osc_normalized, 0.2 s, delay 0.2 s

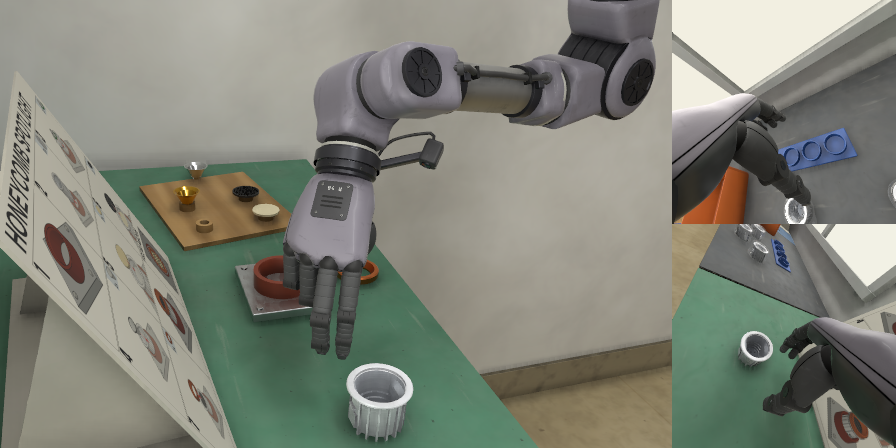R 348 -195 84, 0 0 -100, 70 71 0, 70, tips 15 4 125, 24 89 126, 5 89 125, -11 40 66, -27 38 60. L 593 425 256, 0 0 -100, -100 0 0, 96, tips 15 12 123, 26 -105 124, 5 -106 125, -16 -106 122, -40 -102 103. Base. Camera 656 225 437, -52 -74 -43, -83 55 6

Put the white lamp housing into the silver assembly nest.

[-0.009, 0.058, -0.001, 0.000, -0.001, 0.194, -0.47, 0.000, 0.000, 0.000, 0.000, 0.000, 0.000, 0.000, 0.000, 0.000, 0.000, 0.000, 0.000, 0.000, 0.000, 0.000, 0.000, 0.000, 0.000, 0.000, 0.000, 0.000, -1.00, 0.000, 0.000, 0.000, 0.000, 0.000, 0.000, 0.000, 0.000, 0.000, 0.000, 0.000, 0.000, 0.000, 0.000, 0.000, 0.000, 0.000, 0.000]
